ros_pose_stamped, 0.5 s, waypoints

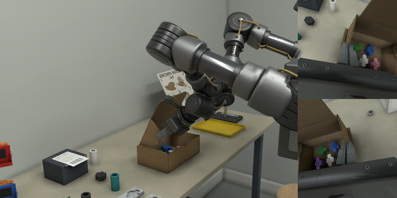R 557 -58 142, 76 -4 -65, -8 -100 -3, 2. L 560 138 142, 76 0 -65, 2 -100 2, 2. Base. Camera -123 1111 607, 58 -77 -27, -80 -60 -3
right_pose: {position: {x: 0.5565, y: -0.0584, z: 0.1423}, orientation: {x: 0.907, y: -0.040, z: 0.419, w: 0.003}}
right_gripper: {position: 0.0018}
left_pose: {position: {x: 0.5604, y: 0.1382, z: 0.1419}, orientation: {x: 0.907, y: 0.015, z: 0.420, w: 0.005}}
left_gripper: {position: 0.0018}
base: {forward: 0.0000, left: 0.0000, turn_left: 0.000}

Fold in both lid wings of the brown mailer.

right_pose: {position: {x: 0.5578, y: -0.0580, z: 0.1407}, orientation: {x: 0.911, y: -0.036, z: 0.411, w: 0.004}}
right_gripper: {position: 0.0000}
left_pose: {position: {x: 0.5613, y: 0.1378, z: 0.1404}, orientation: {x: 0.911, y: 0.015, z: 0.412, w: 0.008}}
left_gripper: {position: 0.0278}
base: {forward: 0.0002, left: 0.0000, turn_left: 0.000}
